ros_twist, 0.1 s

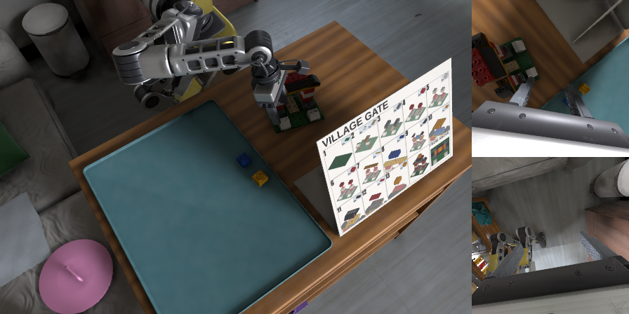R 281 -370 887, 0 0 -100, 0 -100 0, 110. L -2 604 936, -18 23 -96, 79 61 -1, 62. Base. Camera 408 1064 1735, -25 -44 -86, -83 56 -4

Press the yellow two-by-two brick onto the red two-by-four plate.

right_twist: {linear: {x: 0.000, y: 0.000, z: 0.000}, angular: {x: 0.00, y: 0.00, z: 0.00}}
right_gripper: {position: 0.110}
left_twist: {linear: {x: 0.132, y: 0.087, z: -0.061}, angular: {x: -0.21, y: -0.24, z: 1.09}}
left_gripper: {position: 0.062}
cmd_vel: {linear: {x: 0.000, y: 0.000}, angular: {z: 0.00}}
